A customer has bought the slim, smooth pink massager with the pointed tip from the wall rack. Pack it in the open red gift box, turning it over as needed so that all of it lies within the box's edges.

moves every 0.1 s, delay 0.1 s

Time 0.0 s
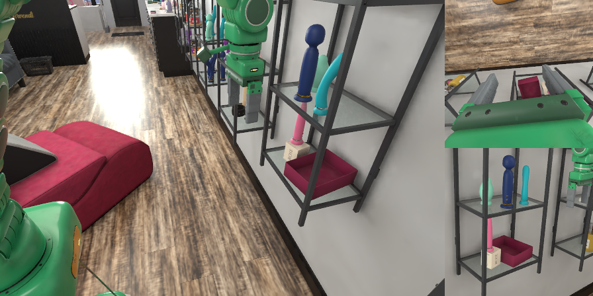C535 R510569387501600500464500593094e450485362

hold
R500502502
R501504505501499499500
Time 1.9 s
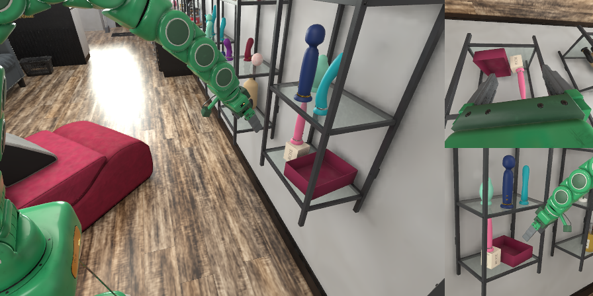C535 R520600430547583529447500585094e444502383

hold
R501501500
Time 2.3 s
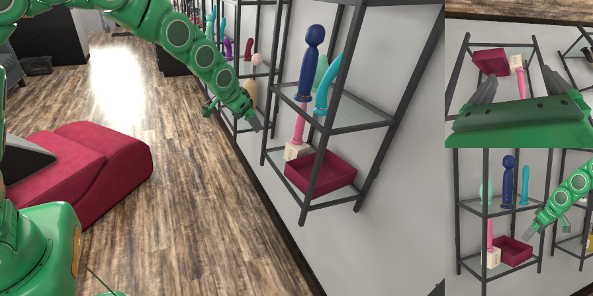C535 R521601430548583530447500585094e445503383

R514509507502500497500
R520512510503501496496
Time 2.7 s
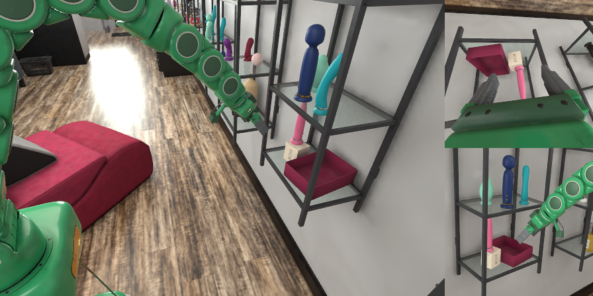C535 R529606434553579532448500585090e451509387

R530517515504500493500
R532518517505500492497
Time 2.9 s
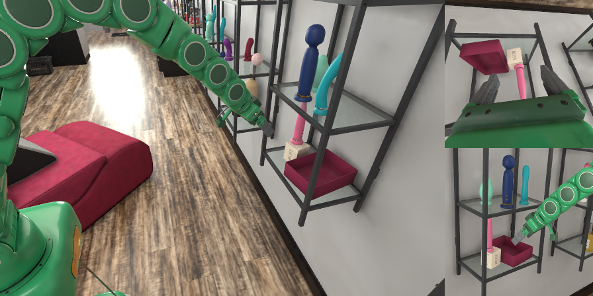C535 R536610438556576534448500585087e456515389

R532518517505500493500
R532519516504501493500
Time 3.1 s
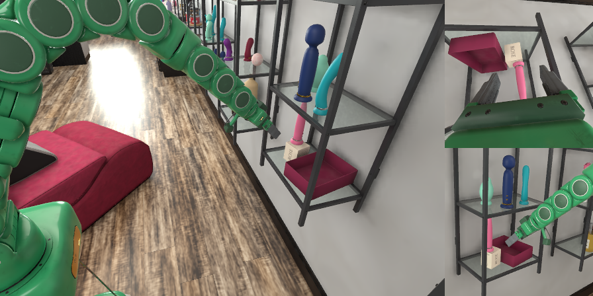C535 R543614442559572536448500585084e461521392

R530518515504501493500
R529516515504500493497
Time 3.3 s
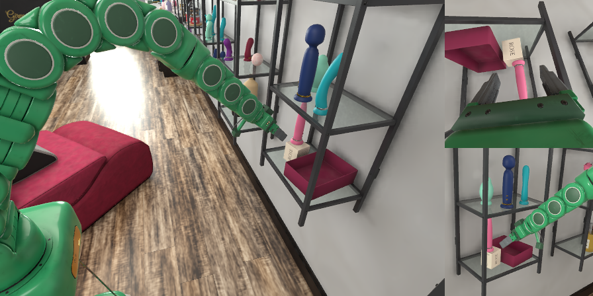C535 R549619445563568538449500586084e465527395

R525514513504500494500
R521511511504500494500
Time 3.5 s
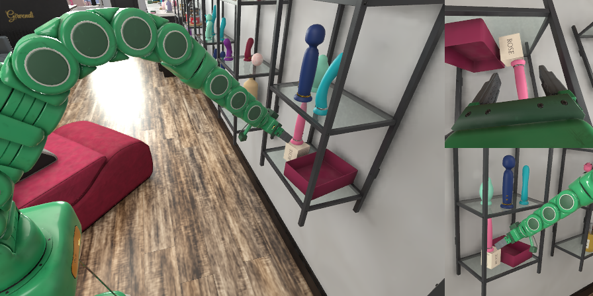C535 R555622448566564539449500586081e469533397

R517510508503500495500
R512507505
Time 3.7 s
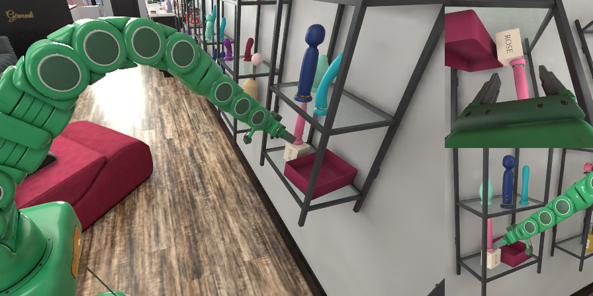C535 R559625450568561541449500586081e472537398

R506502503501500498500
hold
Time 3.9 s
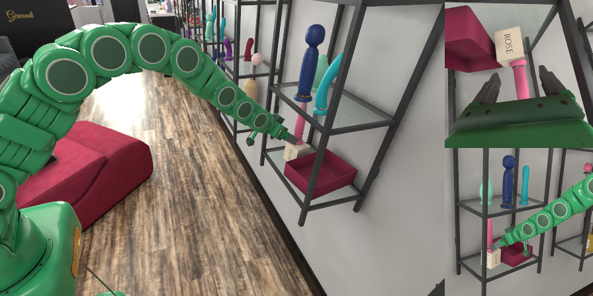C535 R560626451568560541449500586081e473539398

hold
hold
hold
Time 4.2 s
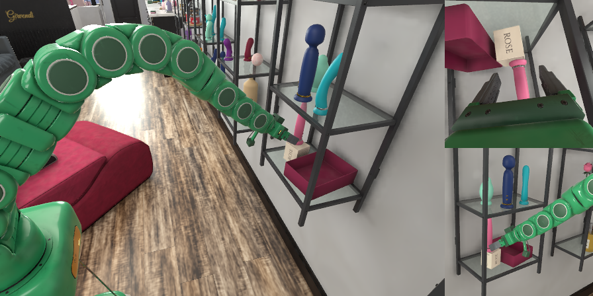C535 R560625451569560541449500586081e473539398

hold
R500499501
hold
R500499500
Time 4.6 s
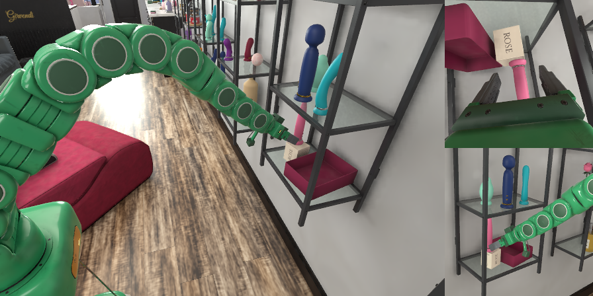C535 R560625451569560541449500586081e473539398

hold
hold
R503500501
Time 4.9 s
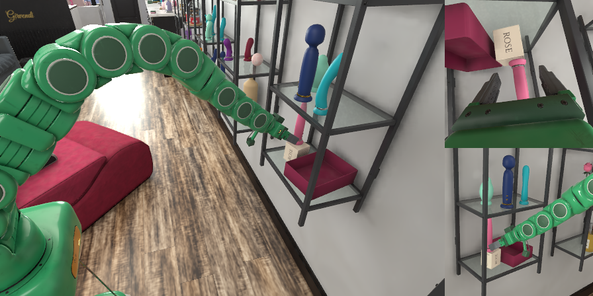C535 R560625451569560541449500586081e473539398

R506500503500501500497
R508501504
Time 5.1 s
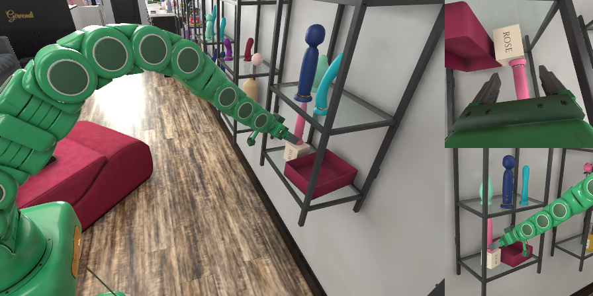C535 R562625451569560541449500586078e473540399

R510502505
R512503506
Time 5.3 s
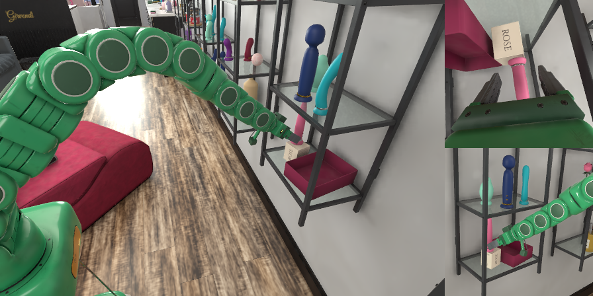C535 R564625453569560541450500586078e474541400

R512503507500500500496
R514502507
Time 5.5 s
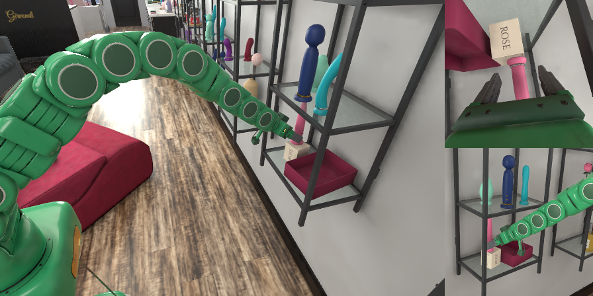C535 R567627454569560540450500586074e476543401

R514499508501500499500
R514498506
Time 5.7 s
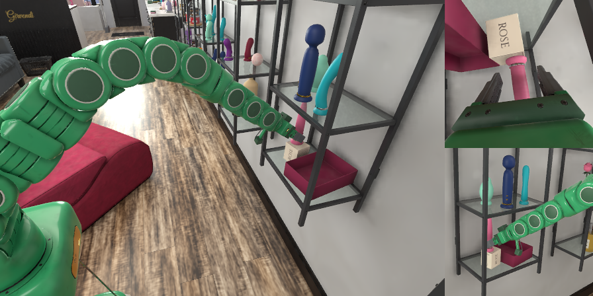C535 R570626456570559540450500587074e477546402

R510500505
R506502506e499517497
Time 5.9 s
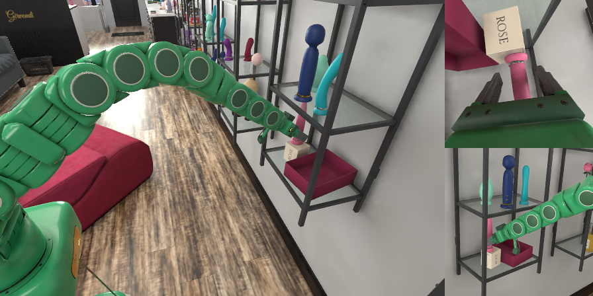C535 R573626457570559540450500587074e478548402

R504504505500500500497e500517497
R503504505e502513498
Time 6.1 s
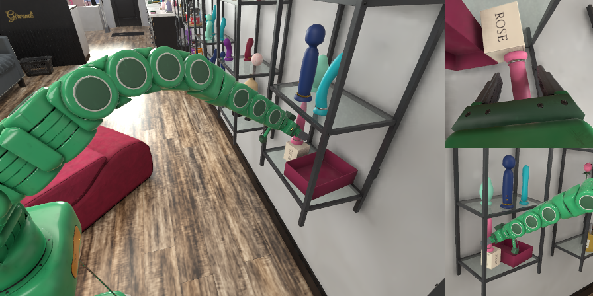C535 R574627457570559540450500587073e478551401

hold
hold
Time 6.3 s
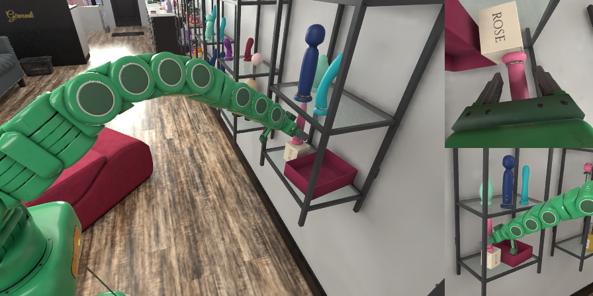C535 R574627458570560540450500587071e479553401

R501499500
hold
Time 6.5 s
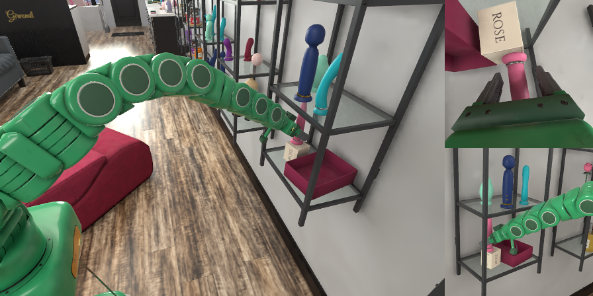C535 R574627458570559540450500587071e479553401

hold
hold
R500500500500501500495
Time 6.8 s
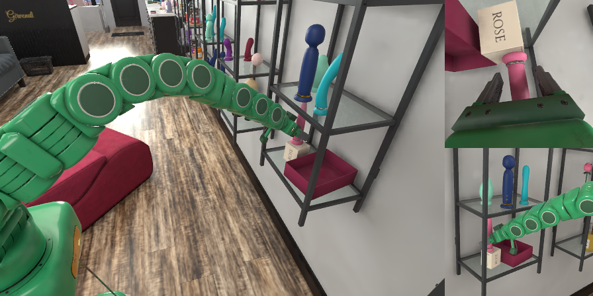C535 R574627458570559540450500587071e479553401

hold
R500500500500500500495
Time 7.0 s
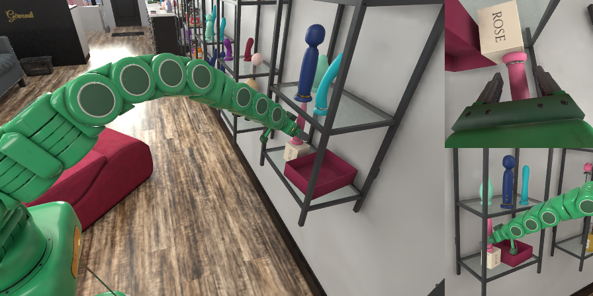C535 R574627458570559540451500587066e479553401

R500499500
R500499500500500500495
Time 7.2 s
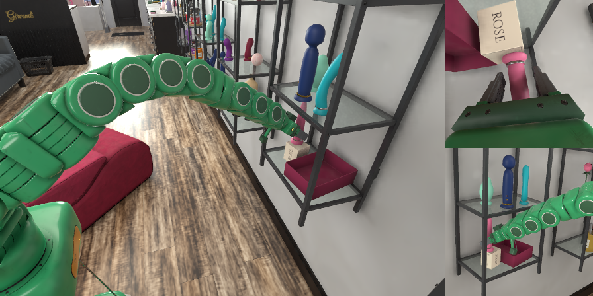C535 R574627458570559540451500587061e479553401

hold
R500500500500500500495
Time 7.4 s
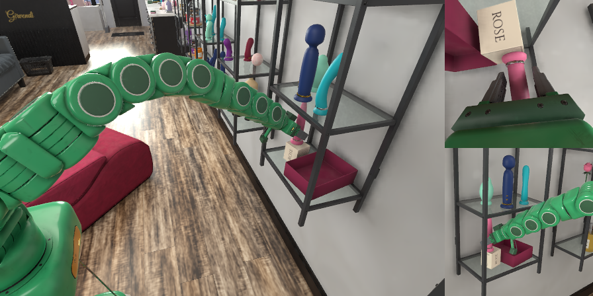C535 R574627458570559540451500587056e479553401

hold
R500500500500500500495
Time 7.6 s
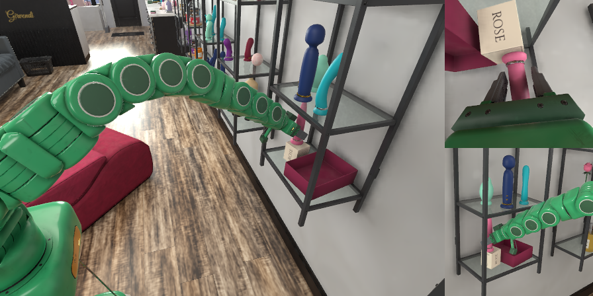C535 R574627458570560540451500587051e479553401

hold
R500499500500500500495
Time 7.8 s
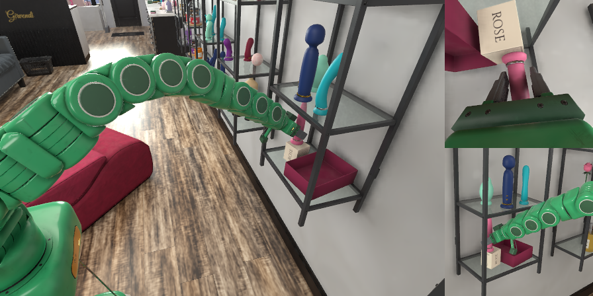C535 R574627458570560540451500587046e479553401

hold
R499500500500500500495
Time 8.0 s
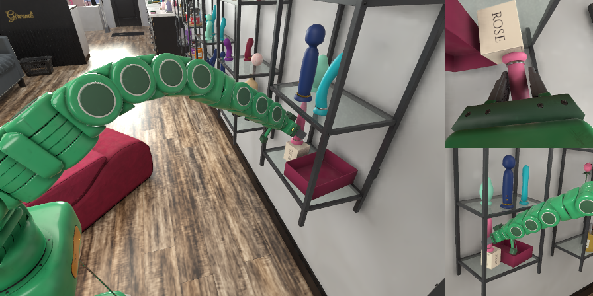C535 R574627458570560540451500587041e479553401

hold
R500500500500500500495
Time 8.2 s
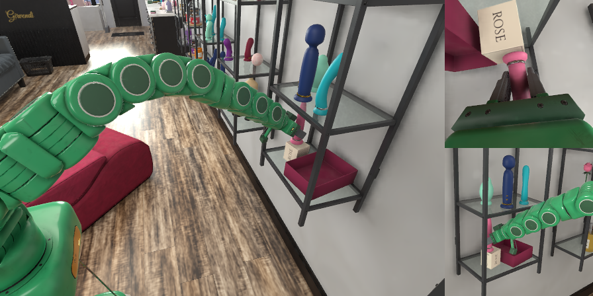C535 R574627458570560540451500587036e479553401

hold
R500500500500500500495
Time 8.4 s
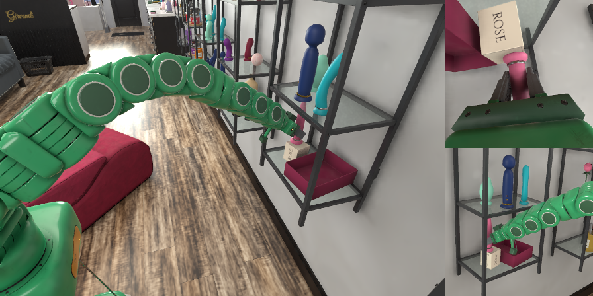C535 R574627458570560540451500587033e479553401

hold
R500499499501501500495
R499496497504503500504
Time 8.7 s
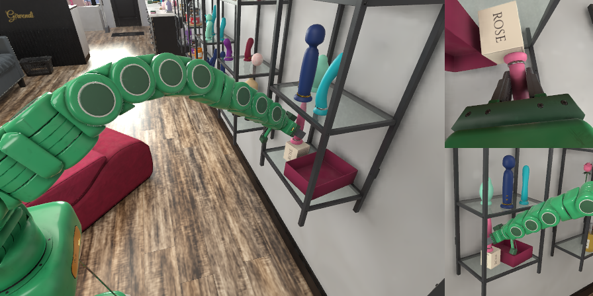C535 R574627458570560540451500587032e479553401

R498494495506505501500
R496493493508508503504
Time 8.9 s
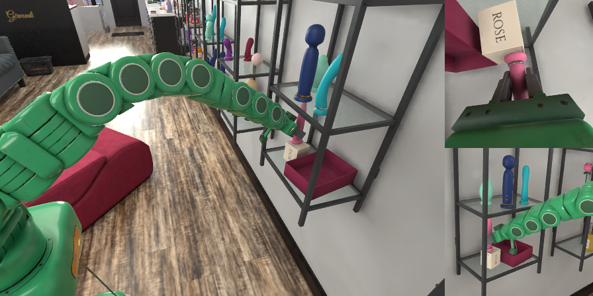C535 R574626457571558540453496588030e477552401

R495492492511511504500
R494491490514513505500
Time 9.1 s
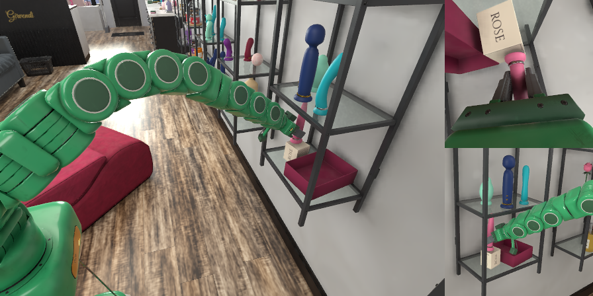C535 R573625456572557539460489591029e474551400

R493492488516515506504
R492492487518517507500
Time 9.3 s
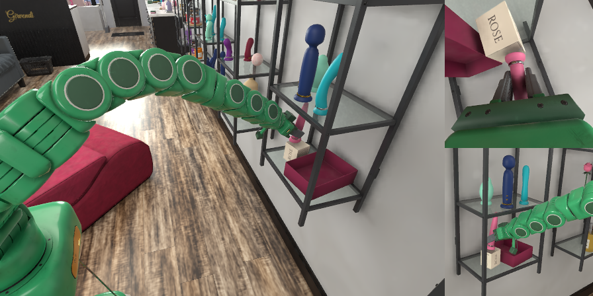C535 R572623453574556538470477593028e471550400

R491493487520518507500
R491496485522519508500
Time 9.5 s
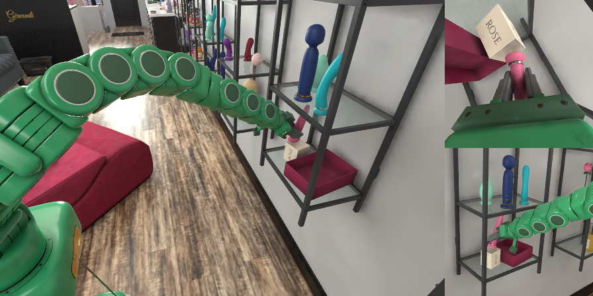C535 R570622450576555536484463591028e467550400

R490497484523520508500
R489498482524521509504
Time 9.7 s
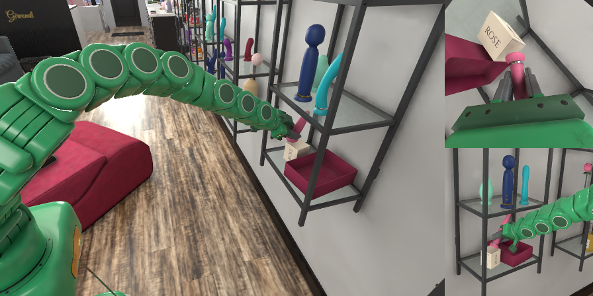C535 R568621447577553534500446584027e463549402

R489500481524522509500
R488502480525523508500
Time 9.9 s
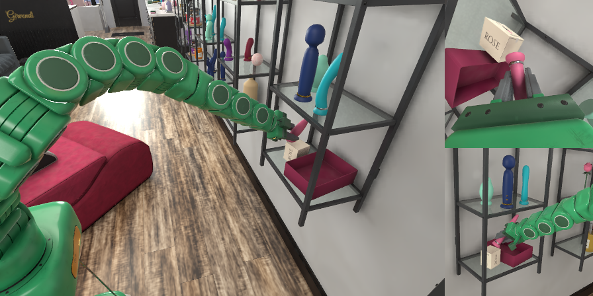C535 R565621442579553530521429567027e460547403

R489501481525522507500
R489503480525521508500
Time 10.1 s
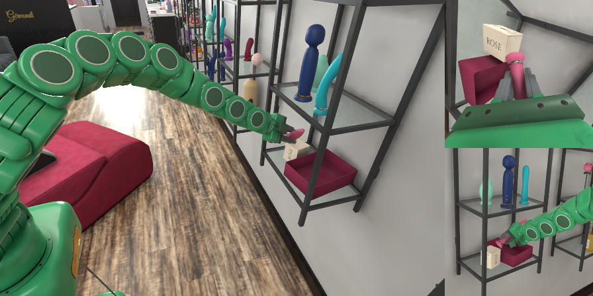C535 R564621439581551528531421553027e458545405

R489503481526521507500
R489505481525521506500
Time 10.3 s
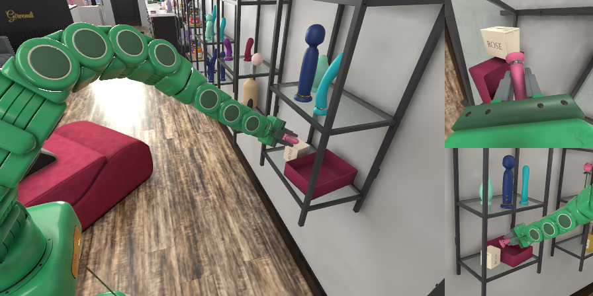C535 R560622433582551525546414524026e458542405

R490504483523520505500
R491505483522519505500
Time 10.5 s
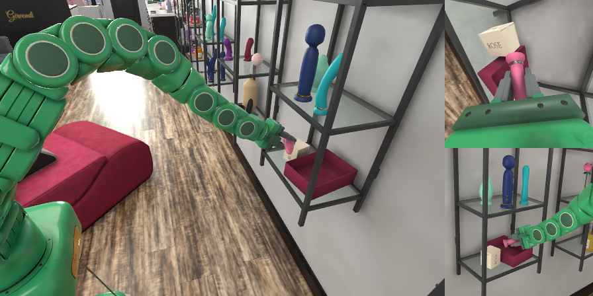C535 R559623431584550523550414507026e458541404

R492504486521517505500e502495495
R491506486519515504500
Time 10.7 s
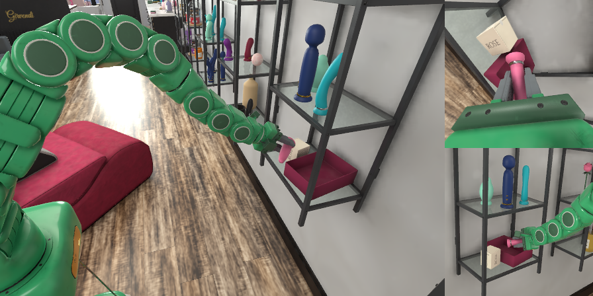C535 R557624427584550520553416485026e459539403

R493505487517514503500
R494503490514512502500
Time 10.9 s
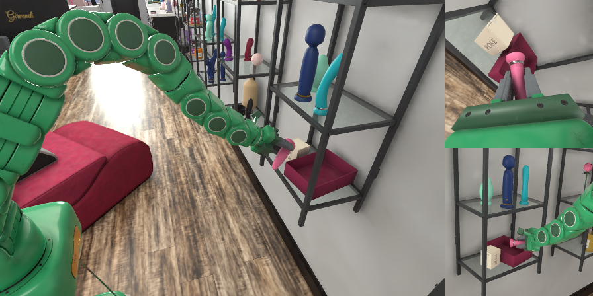C535 R555626424585550518553421468026e460538401

R495503493511509502500
R497502494508506501500
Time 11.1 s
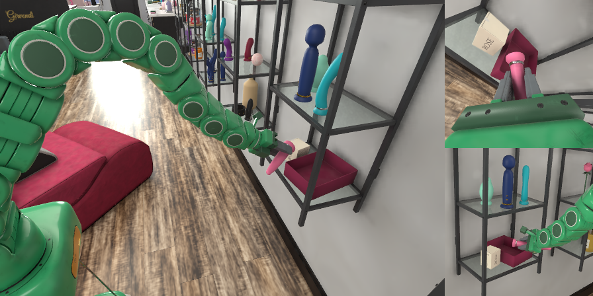C535 R554626422585550516551426456026e461538400

R498501496505504501500
hold
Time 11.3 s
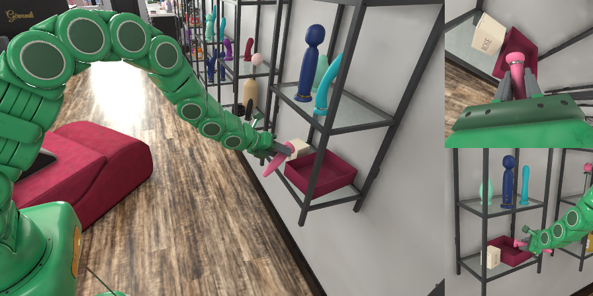C535 R553627421586549515549429449026e461538398

hold
hold
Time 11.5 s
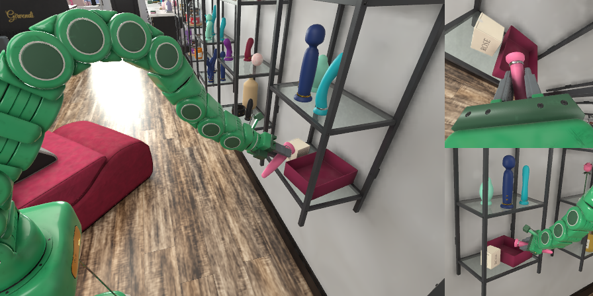C535 R553627421586550515549430448026e461538398

R506500501
R513500503499499499500
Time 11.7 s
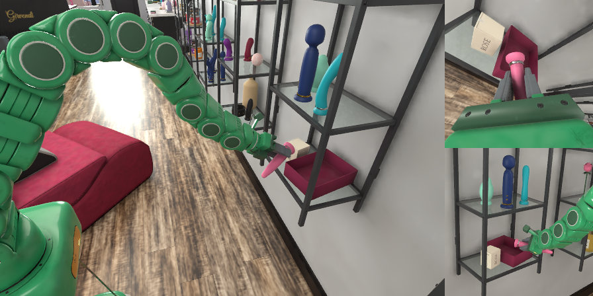C535 R554627421586550514549430448026e462538399

R520500505498499498500
R526499506498499497500
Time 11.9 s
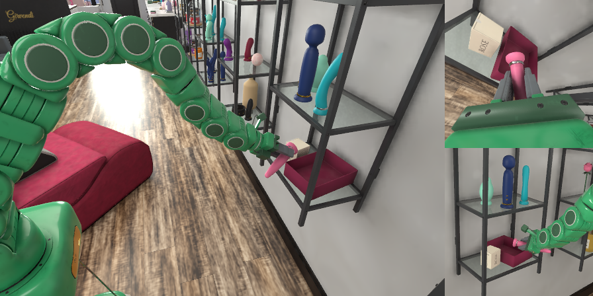C535 R558627423586549514549429450026e464540399

R531499507
R534501507500500498500
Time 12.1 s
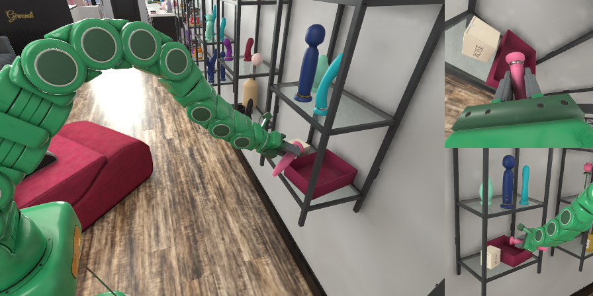C535 R565627424587548514548427451026e468543400

R538500508502500498500
R538501507503501499500
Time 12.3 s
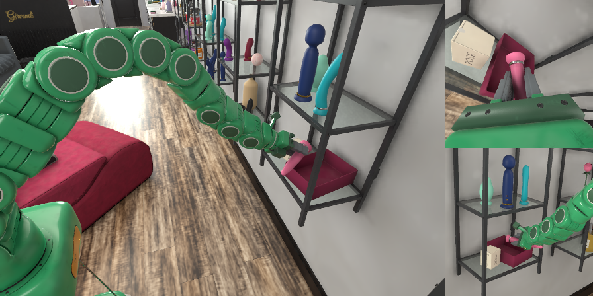C535 R573627426587547514547427450026e474546399

R539501507505503500500
R538502507508505500500
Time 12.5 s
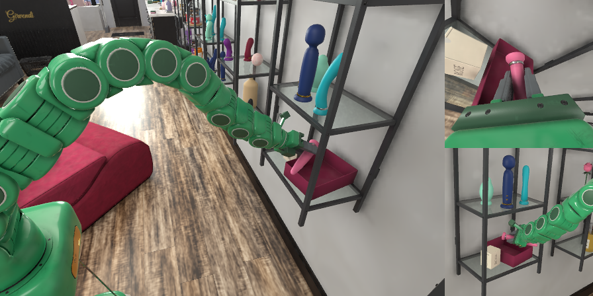C535 R582628428587547514546429446026e480550398

R535502505511507501500
R531505503513509502500
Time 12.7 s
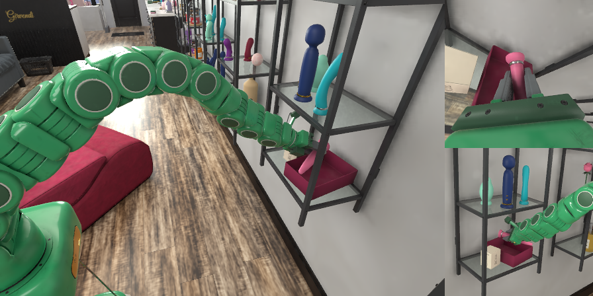C535 R590629429587547513544435438026e486554398

R525507500516511503500
R520511499519512504500
